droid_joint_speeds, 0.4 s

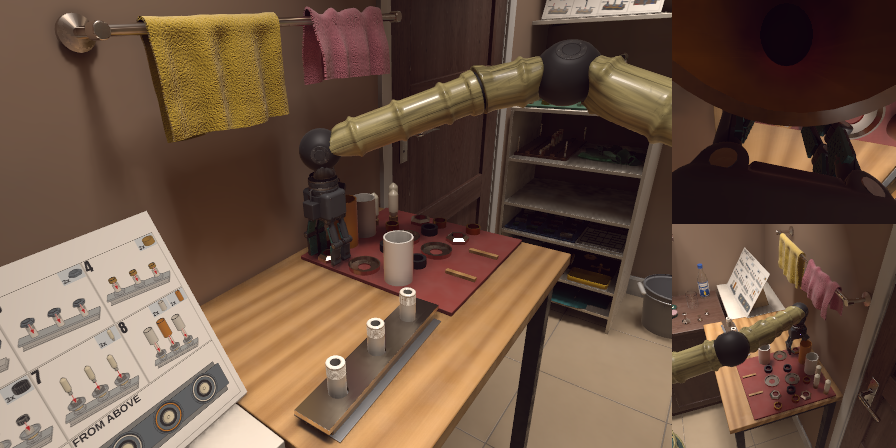R joints 112 21 51 66 -58 -73 -44, 944 -162 860, 0 -1 -100, -97 23 0, 63. Torso joints 499. Camera 444 556 1315, 50 -76 -41, -85 -53 -6

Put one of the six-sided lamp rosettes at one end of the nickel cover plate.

[0.00, 0.00, 0.00, 0.00, 0.00, 0.00, 0.00, 0.69, 0.000]
